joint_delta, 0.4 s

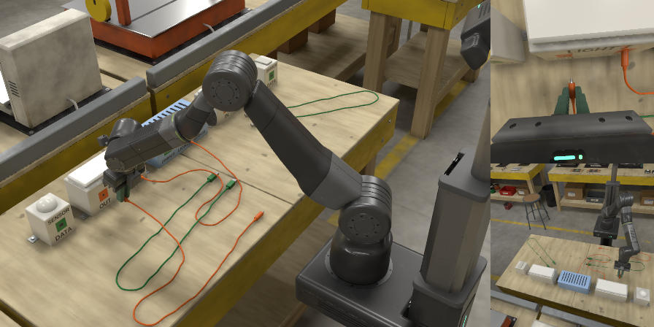R joints -25 52 69 -9 46 30, 684 195 938, 26 0 -97, 1 -100 0, 11. Torso joints 488. Base. Camera -352 974 1987, 49 -63 -61, -80 -60 -2

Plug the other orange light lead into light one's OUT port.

R497518476505502503489 B500500500
